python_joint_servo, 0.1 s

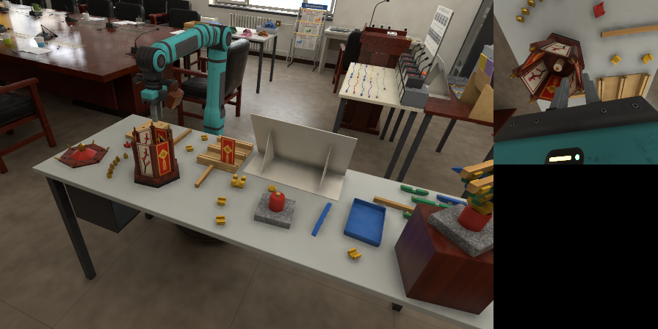R joints 18 -11 106 0 86 -96, 515 -151 1012, 0 0 -100, -98 22 0, 26. Camera 1557 224 1518, -83 0 -56, -5 100 7
arm.servo_j([0.320, -0.200, 1.843, -0.002, 1.495, -1.668])
arm.gripper.move(0.026)

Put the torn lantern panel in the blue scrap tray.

arm.servo_j([0.306, -0.202, 1.845, 0.006, 1.496, -1.671])
